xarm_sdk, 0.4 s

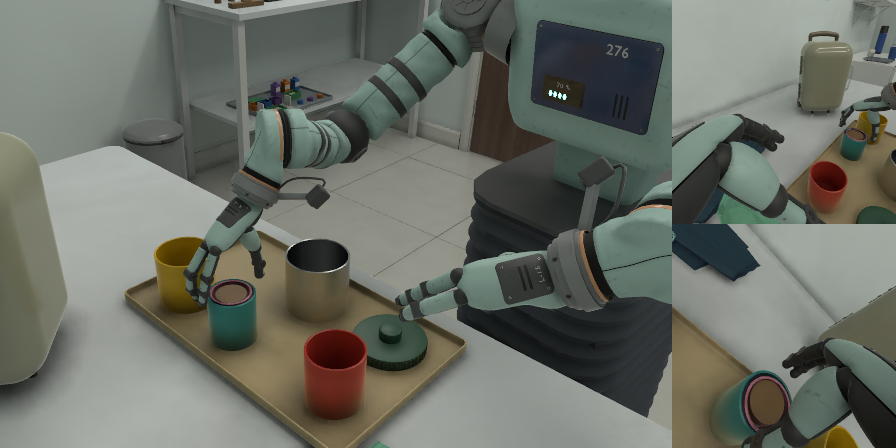R 619 -176 95, -1 0 -100, 100 0 -1, 78, tips 13 -4 104, 18 86 105, 3 86 105. L 564 136 227, -24 -67 -70, -94 34 0, 81, tips 13 10 103, 18 -89 104, 3 -90 105. Base. Camera 974 423 573, -58 -65 -49, -75 66 3
right.set_servo_cartesian([618.5, -176.5, 94.8, -179.2, 0.2, 89.8])
right.set_gripper_position(820)
right.move_thumb(13.0, -4.4, 104.0)
right.move_index(18.5, 86.4, 104.9)
right.move_middle(3.0, 85.5, 105.5)
left.set_servo_cartesian([563.7, 135.5, 226.6, 179.7, -45.2, -109.7])
left.set_gripper_position(850)
left.move_thumb(12.7, 10.3, 103.3)
left.move_index(17.8, -89.0, 104.3)
left.move_middle(3.5, -89.5, 105.3)
base.move(0.0, 0.0, 0.0)

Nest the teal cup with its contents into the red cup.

right.set_servo_cartesian([618.9, -176.5, 90.9, -179.2, 0.2, 89.8])
right.set_gripper_position(808)
right.move_thumb(12.5, -2.0, 104.6)
right.move_index(17.7, 84.7, 105.4)
right.move_middle(3.0, 84.8, 105.3)
left.set_servo_cartesian([563.8, 135.5, 226.6, 179.6, -45.2, -109.7])
base.move(-0.1, 0.1, 0.0)
